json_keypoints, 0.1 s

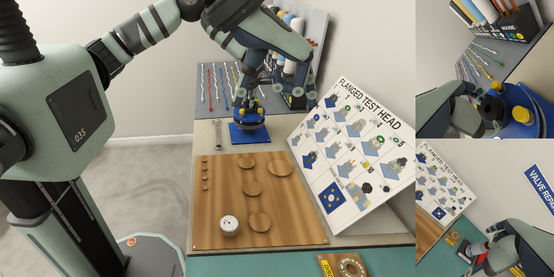R 509 -105 427, -1 0 -100, 100 1 -1, 61, tips 13 -11 103, 13 89 104, 5 37 62, -9 34 56. L 501 437 137, 0 0 -100, 14 -99 0, 39, tips 12 -14 104, 20 -64 105, 5 -67 105, -8 -34 54. Base. Camera 464 -390 573, -14 79 -59, 99 13 -6
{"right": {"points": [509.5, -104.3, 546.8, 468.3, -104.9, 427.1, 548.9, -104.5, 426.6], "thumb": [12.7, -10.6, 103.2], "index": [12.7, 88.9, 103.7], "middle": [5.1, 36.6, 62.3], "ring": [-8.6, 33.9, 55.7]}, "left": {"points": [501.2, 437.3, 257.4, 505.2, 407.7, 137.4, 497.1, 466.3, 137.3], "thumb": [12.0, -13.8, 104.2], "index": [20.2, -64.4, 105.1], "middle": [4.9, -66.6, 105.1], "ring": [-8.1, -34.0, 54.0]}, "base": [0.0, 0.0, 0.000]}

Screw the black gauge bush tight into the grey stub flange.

{"right": {"points": [509.6, -104.4, 546.8, 468.4, -104.9, 427.1, 549.0, -104.5, 426.5], "thumb": [12.7, -10.6, 103.3], "index": [12.8, 88.0, 104.2], "middle": [5.0, 36.7, 62.3], "ring": [-8.3, 33.6, 55.9]}, "left": {"points": [501.9, 437.3, 257.4, 500.4, 415.4, 137.5, 502.9, 458.5, 137.3], "thumb": [15.0, -39.8, 98.2], "index": [18.2, -50.4, 103.1], "middle": [4.9, -53.6, 102.1], "ring": [-8.1, -34.0, 52.1]}}
